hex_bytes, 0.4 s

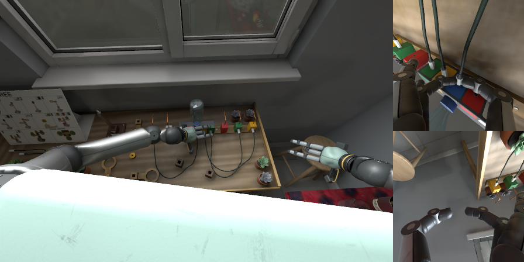R 503 618 253, -4 77 63, -99 -13 9, 21, tips 0 -20 129, 23 102 129, 0 19 130, -23 103 129. L 5 749 392, 47 77 42, -85 53 -1, 6, tips 0 14 130, 23 -81 144, 0 -9 132, -23 -77 145. Base. Camera 1555, 0 87 48, 100 0 0

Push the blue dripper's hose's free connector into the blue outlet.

800800800800800800D4B8008008008008008008008008008008008007CB804811800800800FFF8007B27C080082980F80086677F800800800800800800
